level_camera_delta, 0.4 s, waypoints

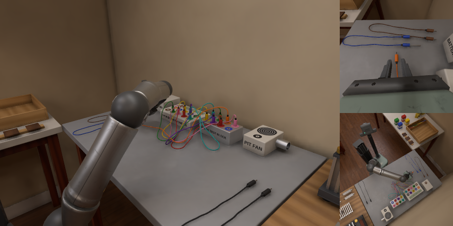R -161 415 1037, -56 67 49, 66 1 75, 25. Base. Camera 469, -1 37 93, 100 3 0

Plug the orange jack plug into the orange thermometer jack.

R480533517508506509500 B500500500
